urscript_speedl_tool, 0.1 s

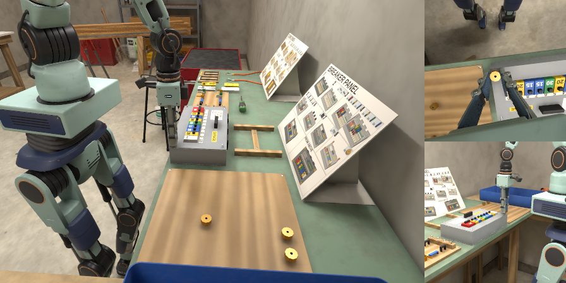R -117 397 666, -1 100 0, -8 0 100, 24. Base. Camera 486, 1 53 85, 100 -1 0

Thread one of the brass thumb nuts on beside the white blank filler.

speedl(in_tool([0.000, 0.000, 0.000, 0.02, 0.01, 2.21]), a=5)
rq_move(229)
set_base([0.000, 0.000, 0.00])
